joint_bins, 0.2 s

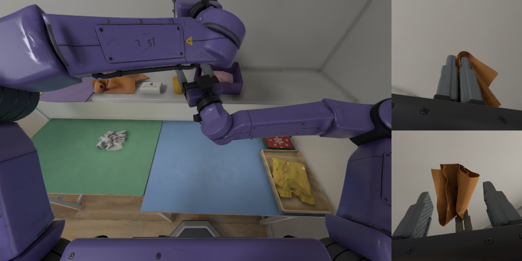R joints 114 35 77 126 -164 -84 133, 531 13 559, 87 35 33, -37 93 -1, 72. L joints 140 10 72 89 -106 -111 -55, 591 32 702, 92 35 19, 36 -93 -7, 7. Torso joints 789. Base. Head 0 50. Camera 128 -1 740, 64 0 -77, 0 -100 0

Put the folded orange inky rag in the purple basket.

153 115 100 121 132 116 161 195 127 128 125 129 118 130 137 13 128 128 128 128 128 128
